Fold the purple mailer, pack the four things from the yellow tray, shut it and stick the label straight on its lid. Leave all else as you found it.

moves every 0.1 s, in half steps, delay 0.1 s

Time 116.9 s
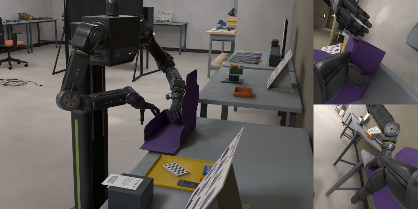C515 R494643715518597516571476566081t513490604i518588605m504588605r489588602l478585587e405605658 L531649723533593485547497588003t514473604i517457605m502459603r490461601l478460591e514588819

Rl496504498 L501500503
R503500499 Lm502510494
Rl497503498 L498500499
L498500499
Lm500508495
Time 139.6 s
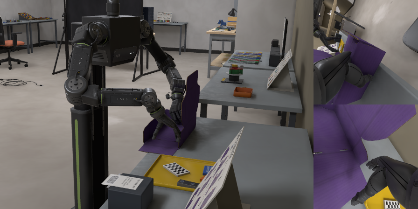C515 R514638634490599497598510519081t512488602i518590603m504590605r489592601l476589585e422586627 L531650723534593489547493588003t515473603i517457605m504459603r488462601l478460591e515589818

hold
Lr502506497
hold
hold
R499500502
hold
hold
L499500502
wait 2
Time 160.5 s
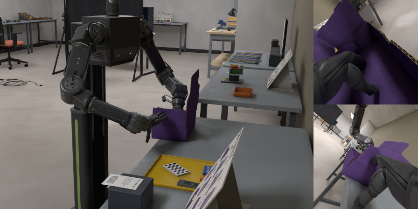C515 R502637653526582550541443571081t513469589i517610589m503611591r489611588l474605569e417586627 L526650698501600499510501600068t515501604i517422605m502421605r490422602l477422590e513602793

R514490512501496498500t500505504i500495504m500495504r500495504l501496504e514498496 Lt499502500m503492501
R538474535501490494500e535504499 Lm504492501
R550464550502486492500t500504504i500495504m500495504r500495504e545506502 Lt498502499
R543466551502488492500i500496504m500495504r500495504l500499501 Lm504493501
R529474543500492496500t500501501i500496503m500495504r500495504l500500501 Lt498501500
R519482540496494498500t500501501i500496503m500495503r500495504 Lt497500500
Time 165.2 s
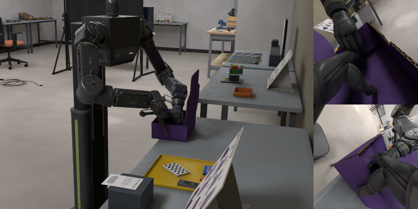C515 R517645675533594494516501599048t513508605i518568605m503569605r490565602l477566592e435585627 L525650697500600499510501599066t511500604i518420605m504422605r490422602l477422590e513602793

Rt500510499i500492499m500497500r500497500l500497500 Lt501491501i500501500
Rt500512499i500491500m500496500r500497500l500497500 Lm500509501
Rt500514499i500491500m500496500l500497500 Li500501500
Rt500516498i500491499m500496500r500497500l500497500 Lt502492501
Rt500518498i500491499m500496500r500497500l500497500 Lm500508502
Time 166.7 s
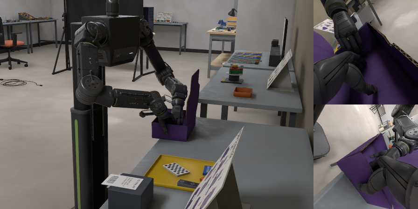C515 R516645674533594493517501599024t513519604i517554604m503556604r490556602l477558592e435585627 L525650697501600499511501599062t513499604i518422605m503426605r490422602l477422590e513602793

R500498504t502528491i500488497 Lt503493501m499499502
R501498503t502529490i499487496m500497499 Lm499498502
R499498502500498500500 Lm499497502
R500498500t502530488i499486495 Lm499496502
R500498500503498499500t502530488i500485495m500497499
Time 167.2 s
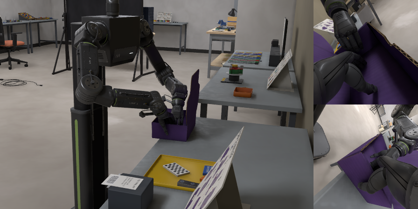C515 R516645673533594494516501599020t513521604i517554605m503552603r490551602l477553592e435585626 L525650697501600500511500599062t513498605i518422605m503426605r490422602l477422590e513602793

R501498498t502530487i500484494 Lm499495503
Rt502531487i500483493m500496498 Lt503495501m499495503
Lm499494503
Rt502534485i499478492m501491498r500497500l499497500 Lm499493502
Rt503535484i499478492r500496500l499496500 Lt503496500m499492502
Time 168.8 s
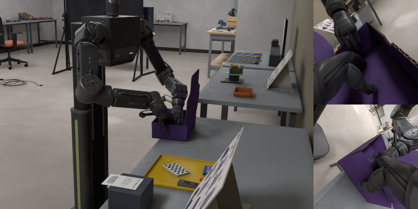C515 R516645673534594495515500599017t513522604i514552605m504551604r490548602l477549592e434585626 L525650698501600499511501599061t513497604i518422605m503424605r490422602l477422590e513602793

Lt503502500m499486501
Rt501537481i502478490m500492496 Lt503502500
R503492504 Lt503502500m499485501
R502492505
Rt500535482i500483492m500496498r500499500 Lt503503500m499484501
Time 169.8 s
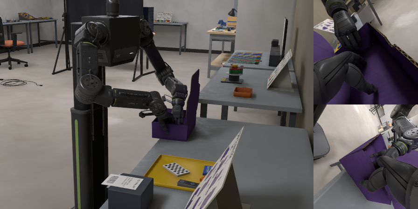C515 R516645672533594495516500599004t512528603i517544604m504544602r490544601l477545592e434585626 L525650698501600499511501599064t513499605i518422605m503423605r490422602l477422590e513602793

R502502508498500499500
R505514507496500500500
R505524507 Lt501502499
R505532507493498501500
R505534507t506535480i500483491 Lt502503499
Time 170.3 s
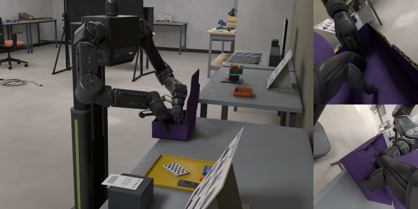C515 R516645672534594493516502599004t511528603i517544604m504544602r490543600l477545592e434585626 L525650698501600499510501599066t512499605i518422605m502420605r490422602l477422590e513602793

Lm501487500
hold
Lm501489500
Lm501490500
Lt502502501m501491501
R503514506 L501504503t502501501m501492501
R503510506 L501464503m501493501
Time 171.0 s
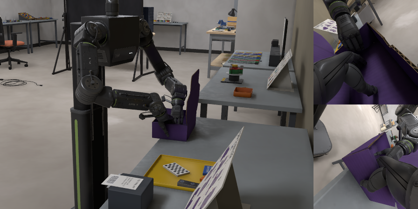C515 R516648672534593491516504599004t510528603i516544603m504544602r490543600l477545592e435586627 L525650698501600499510501599068t513500604i518422605m503417605r490422602l477422590e513602793

R502508505 L502422501m501495501
L503384499t499499500m501504500
R499506502 L504374505502500501500m500509499
R499504502 L513376518497496501500m500509499e547464514
R505500496 L527390538493488501500t499499500e544454540
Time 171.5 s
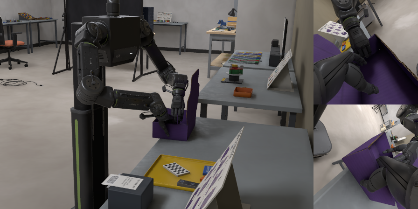C515 R517647673534594491516504599003t510528603i516544604m504544602r489544600l477545592e435586627 L525635698500600500510500599069t514500605i518422605m504416606r490422602l477422590e517600793

R520502481 L544414565488480500500
R536502463500502500500 L560436586484472500500
R552502447t507533482m500494498r501497499 L567452598482468499500
R562502438500504500500 L571460603482466499500
R567504432 L573464604482466499500
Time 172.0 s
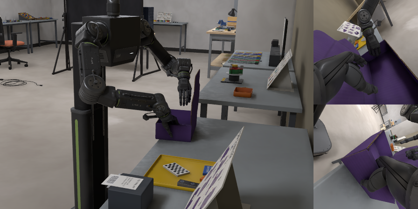C515 R522647668534594491516503599004t510529603i516545604m503545603r489545601l477545592e438585627 L535617710501600492495508600065t513500605i518422605m504421605r490422602l477422590e522590808

R568504430500504500500 L563470592485470498500
R568504430 L541478562489482499500
R565504433498504499500 L519490529
R560504437
R548506446m501493497l500499499
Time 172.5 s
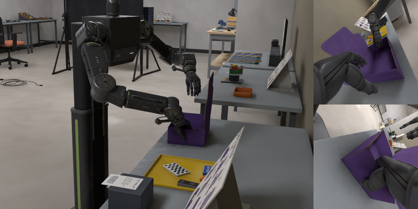C515 R536647654533594491518503598003t511529603i516545604m503545603r490545601l477545592e449584630 L546611726504598482478518596065t513500605i518422605m504421605r490422602l477422590e518578827

R530506466
hold
R502504496499502502500
hold
hold
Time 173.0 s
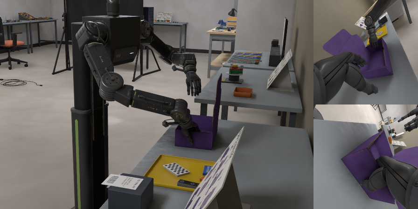C515 R542647647533594490518503598003t511529603i516545604m503545603r490545601l477544591e456583632 L546611726504598482478518596065t513500605i518422605m504421605r490422602l477422590e518578827

hold
R498500499500500500500
Rm501493496r500496498l501500500
hold
hold
R497498501
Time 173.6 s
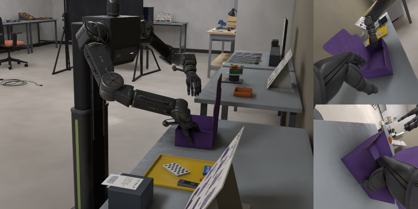C515 R542647647533594490519504598003t511529603i516545604m505545603r489544601l477545591e456583632 L546611726504598482478518596065t513500605i518422605m504421605r490422602l477422590e518578827

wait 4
R498500499t503520492i500489495m500496498r500498499
R498504499t500502500i500499500m500499500r500499500
Rt500499500i500501500m500501500r500501500l500501500
R496506498t500499500i500502500m500502500r500502500l500502500
Rt501499499i500502500m500503500r500503500l500503500
Rt501498499i500503500m500503500r500503500l500504500
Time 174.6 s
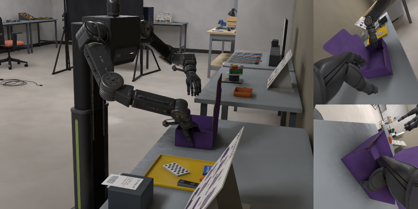C515 R542647647533594490519504598008t510526604i516547604m505546603r489545601l478545591e456583633 L546611726504598482478518596065t513500605i518422605m504421605r490422602l477422590e518577827

Rt501493500i500510500m500509501r500511501l498512501
Rt501488501i500518500m500515502r500516501l499514501
Rt501488502i501516501m499515502l500516500
Rt501492501m499511501r500511500l500511500
Rl500508500
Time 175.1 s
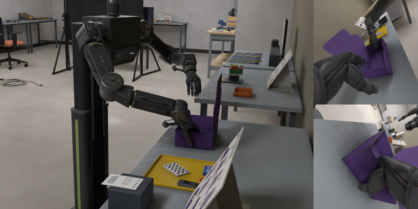C515 R542648647533594490519504598033t512516604i517563605m505561605r489561602l477561592e456583633 L546611726504598482478518596065t513500605i518422605m504421605r490422602l477422590e518577827

Rl500504500
hold
hold
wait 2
R498478499
R497436501500502500500
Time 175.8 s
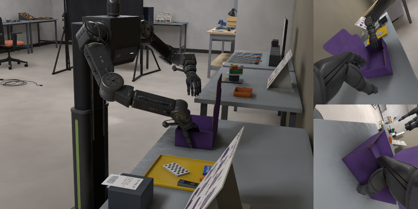C515 R542648647533594490519504598041t512512604i517566605m504566605r489567602l477569592e456583633 L546612726504598482478518596065t513500605i518422605m504421605r490422602l477422590e518577827

R490400501503508499500
R473388503506518501500
R459402505512530502500
R447426505517538502500
R443448508520542504500
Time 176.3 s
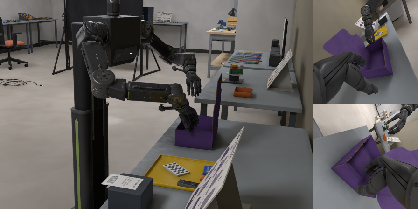C515 R538629648531595490530500595041t512512604i517566605m504566605r489567602l477569592e448578625 L546612726504598482478518596065t513500605i518422605m504421605r490422602l477422590e518577827

R442462507520544504500
R441470508520544504500e425482475
R441472508520544504500
R441472508520544504500
R441474508520544504500
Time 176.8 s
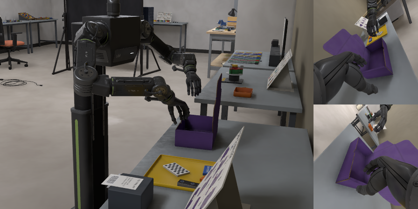C515 R526622649526596494559489580041t512512604i517566605m504566605r489567602l477569592e432575619 L546612726504598482478518596065t513500605i518422605m504421605r490422602l477422590e518577827

R440474506520542504500
R442472507520542504500
R442472507520542504500
R441472508520544504500
R441474508519544503500
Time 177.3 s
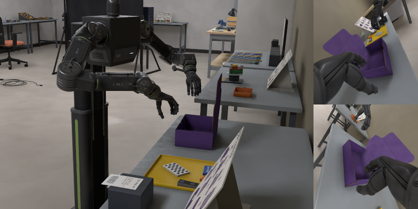C515 R514616651522598500581482555041t512512604i517566605m504566605r489567602l477569592e417570616 L546612726504598482478518596065t513500605i518422605m504421605r490422602l477422590e518578827

R441474508519544503500
R450478507516538504500
R468484505
R485492503506510501500
hold
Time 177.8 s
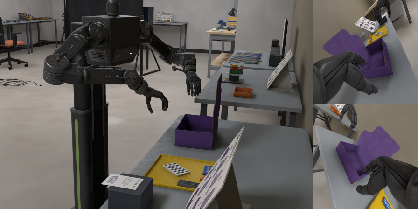C515 R504612652520598505593479530041t512512604i517566605m504566605r489567602l477569592e405564616 L546611726504598482478518596065t513500605i518422605m504421605r490422602l477422590e518578827

R499500502
hold
hold
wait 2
R496500500
hold
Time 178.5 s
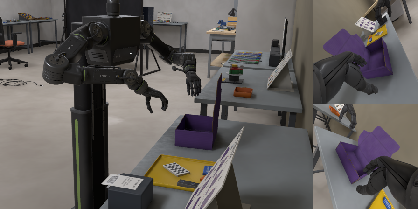C515 R504612652520598506593479530041t512512604i517566605m504566605r489567602l477569592e404563616 L546612726504598482478518596065t513500605i518422605m504421605r490422602l477422590e518578827

hold
hold
R499498502
R499490502e503492499 L499490502e500492500
R499474502e503476499 L499474502e500476500
R497454501e501458498 L499454502e500458500
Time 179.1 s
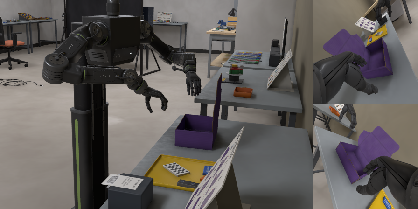C515 R503611652520598506593479530041t512512604i517566605m504566605r489567602l477569592e404563616 L546611726504598482478518596065t513500605i518422605m504421605r490422602l477422590e518577827

R497440501e501446498 L497440501e503448499
R497436501e501444498 L497436501e503444499
R497442501e503446499 L497440501e501446498
R497456501e502452501 L497454501e496450498
R499474502 Le496468500
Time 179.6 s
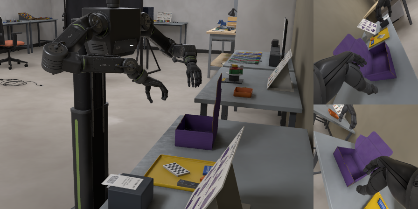C515 R503599652520598506593479530041t512512604i517566605m504566605r489567602l477569592e404552616 L546599726504598482478518596065t513500605i518422605m504421605r490422602l477422590e518567827

hold
hold
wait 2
R497498501 Lt500501500i500498500r500502500
Lt500505500i501494500m500497500r500518497l500507502
Lt500509499i502492500m501492500r501535484l503530498
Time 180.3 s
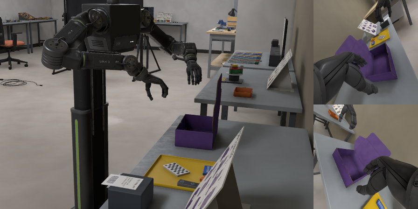C515 R503597652520598506593479530041t512512604i517566605m504566605r489567602l477569592e404548616 L546597726504598482478518596066t513500605i518422605m504421605r490422602l477422590e518563827

Lt500509498i502492499m501490500r502540464l506545480
Li501495499m501492500r502527461l504536462
Lm501496500r501510471l502515464
Lt500502500l499501478
Ll500499494
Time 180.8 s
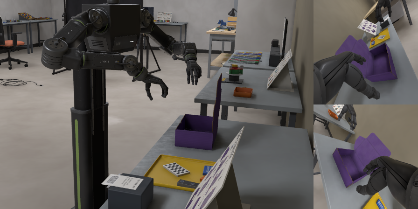C515 R503597652520598506593479530041t512512604i517566605m504566605r489567602l477569592e404548616 L546597726504598482478518596081t513510603i520411604m505411605r492466561l482468559e518563827

Lr500500498l501500498
Lr500500498l501500498
Ll500500498
Rt500497501i500504501m500502501r500499500
Rt500490501i501512501m500508501r501487495l501495500 Ll500500499
Rt500482500i502516500m501516501r501472480l504474492
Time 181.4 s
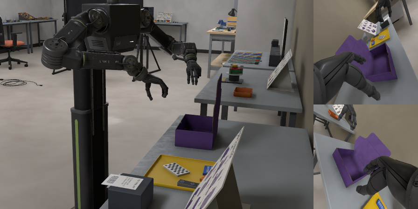C515 R503597652520598506593479530045t512511605i518569606m504567606r489566602l477568592e404548616 L546597726504598482478518596081t513511603i520411604m505411605r492466555l482467551e518563827

Rt500481498i502515499m501520499r502470464l506464474
Rt500486498i502512498m501516499r504481463l504472462
Rr502494474l503489467
Rl501499484
Rr500500495
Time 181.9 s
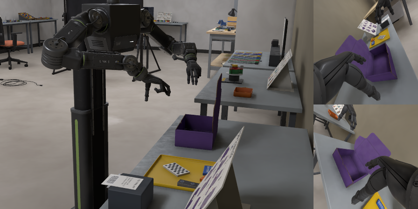C515 R503597652520598506593479530081t512490603i520588605m505589605r492534559l482532554e404548616 L546597726504598482478518596081t513511603i520411604m505411605r492466555l482467550e518563827

Rl500501498 B500499501
Rl500500499 B503493508
Rl500500499 B508482520
Rl500500499 B514469534
B520458545
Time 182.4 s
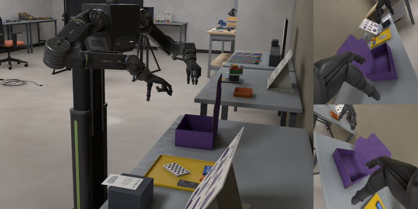C515 R506597651520598507592479533081t512489603i520589604m505590605r492534556l482532551e407548612 L546597727504598482474519595081t513511603i520411604m505411605r492466555l482467550e515563825

B524450555
B528444561
B529441565
B529441566
L501500503 B528444563
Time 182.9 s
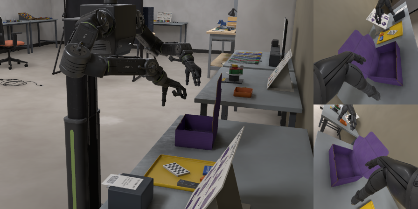C515 R523597635518598511583479551081t512489603i520589604m505590605r492534556l482532550e432548580 L546597718508598484455518588081t513511603i520411604m505411605r492466555l482467550e497563811

B525449556
B521457547
B515467536
B509479523
hold
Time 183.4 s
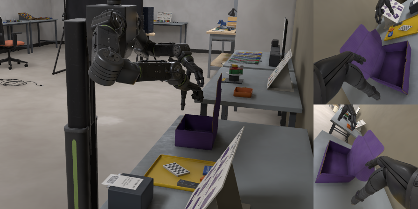C515 R539597626516598515573479565081t512489603i520589604m505590605r492534556l482532550e461548555 L549597711510598486441518579081t513511603i520411604m505411605r492466555l482467550e482563794

hold
hold
hold
hold
hold
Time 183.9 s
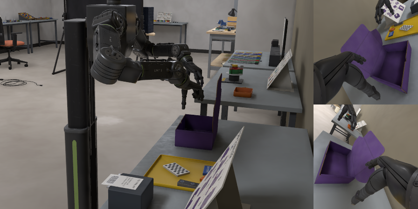C515 R539597628516598514572479566081t512489603i520589604m505590605r492534556l482532550e464548553 L548597713511598485440518578081t513511603i520411604m505411605r492466555l482467550e480563792

hold
hold
hold
hold
hold
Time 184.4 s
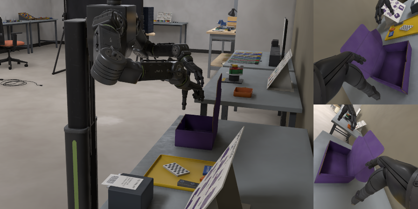C515 R539597627516598514573479565081t512489603i520589604m505590605r492534556l482532550e464548553 L548597712511598485440518578081t513511603i520411604m505411605r492466555l482467550e481563792

hold
R508502456497500501500t500503501i500497501m500497500
R515502415495500502500t500509501i500491501m500491500
R524506378493500501500t500512501i500488501m500488500
R527508369493498501500i500490500m500489500
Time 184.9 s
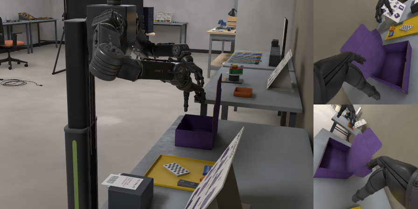C515 R541598619515598513573480566076t512495605i520582606m505584605r492534556l482532550e463545552 L548597712511598485440518578081t513511603i520411604m505411605r492466555l482467550e481563792

R527514369490498501500t500510501i499497500m500496500r499500499l500501499
R527520369489500503500t500501500i500500499m500499500r499500500l500501500
R527530373487500502500t500508500i500497500m500497500
R525538377487500502500t501520498i500490500m500490499r500500498l500500499
R522552382487498502500t500503500i500497500m500497500r501500500l501500500
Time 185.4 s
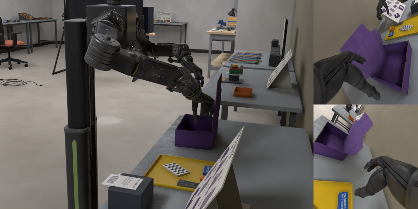C515 R547602591513599506572486568056t512506605i520575605m505576605r491534556l482533550e460536549 L548597712511598485440518578081t513511603i520411604m505411605r492466555l482467550e481563792

R521564388485498503500t500493500i500502500m501501500
R517582402485498503500r500500501
R516598417482498504500
R512614441482498504500m500501500
R508618461482498504500
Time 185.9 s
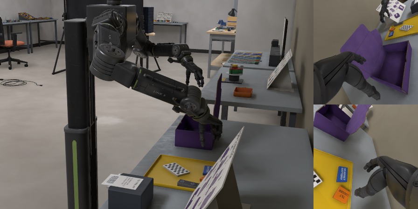C515 R552618569511599497571494570058t512504605i520575606m506574605r492534555l483533550e463544552 L548597712511598485440518578081t513511603i520411604m505411605r492466555l482467550e481563792

R501588482
hold
R497514501
hold
hold
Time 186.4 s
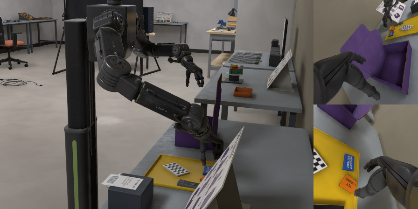C515 R552632565510599491571500570059t512503605i520575606m505575605r492534555l483533550e467554556 L548597712511598485440518578081t513511603i520411604m505411605r492466555l482467550e480563792

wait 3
R499498502
R499498502
hold
R499498502
hold
hold
R496532498500492500500
R496564495500484500500
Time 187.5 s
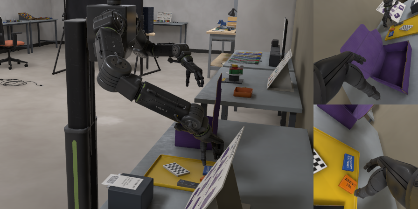C515 R552632565510599490571500571059t512503605i520575606m505575605r492534555l483533550e468554557 L548597712511598485440518578081t513511603i520411604m505411605r492466555l482467550e480563792

R494586494500482500500
R495582497
R496566500498494499500
R497550501
R497528501
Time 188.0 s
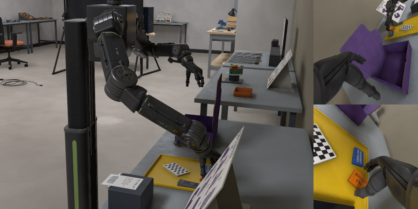C515 R552646564511599492564500577059t512503605i520575606m505575605r492534556l483533550e473565564 L548597712511598485440518578081t513511603i520411604m505411605r492466555l482467550e481563792

hold
R497504501
hold
hold
Rt500503500i500495500m500495500
hold
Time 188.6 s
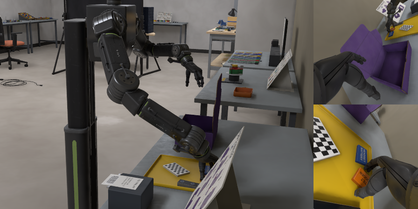C515 R552650565511599492564499577059t512503605i519574605m505575605r492534555l483533550e474567566 L548597712511598485440518578081t513511603i520411604m505411605r492466555l482467550e481563792

Rt500503500m500495500
Rt500503500i501495500m500495500
Rt500503500m500495500
Rt500503500i501495500m500495500
Rt500504500i500494500m500495500
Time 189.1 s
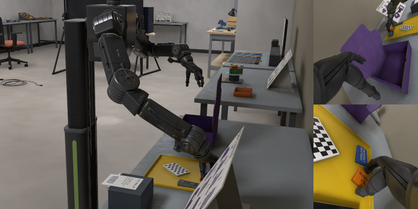C515 R552650565511599492564499577050t513507605i520573605m505566605r492534555l483533550e474567566 L548597712511598485440518578081t513511603i520411604m505411605r492466555l482467550e481563792

Rm500495500
Rt500504500m500495500
Rt500504500i500499500m500495500
Rt500504500m500495500
Rt501502499i500498500m500499499
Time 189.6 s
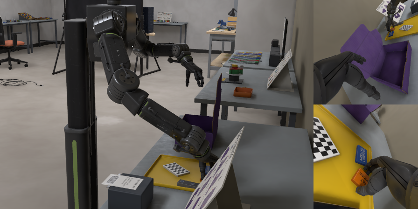C515 R552650565511599491564499577044t512510605i520572605m505560606r492534555l483533550e474567566 L548597712511598485440518578081t513511603i520411604m505411605r492466555l482467550e481563792

Rt501509499i500493500m500496498r500500498l500500499
Rt501516498i500490500m500493497l500500498
R496484498t501517498i500489500m499491497r500500497e496484486
R496448498t500517497i500488499m499488496l500500498e484460466
R498408499t500516497m499486496r500500498l501500498
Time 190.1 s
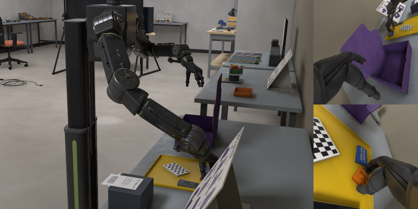C515 R552649565511599491564500577036t514514604i520564605m505561605r492534553l482533548e474567566 L548597712511598485440518578081t513511603i520411604m505411605r492466555l482467550e481563792

R497378501502500501500t499517497i499494500m500484496r500500498
R496366511504502500500i499495500m500485496r500500498l500500498
R494362524510506499500
R490370543513508498500t499519496i500496499r500500498l500500498
R485380565517510498500
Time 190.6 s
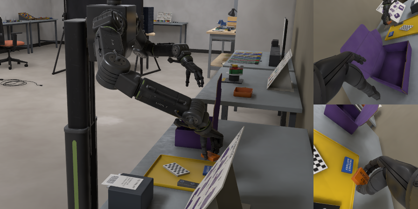C515 R552624566511599493566498575035t513513605i519562605m505560606r492533551l482533545e467552555 L548597712511598485440518578081t513511603i520411604m505411605r492466555l482467550e480563792

R481402588517508498500
R481424608515506497500r500501498l500501499
R482448625511500497500
R485468635507496499500
R487482639504492500500
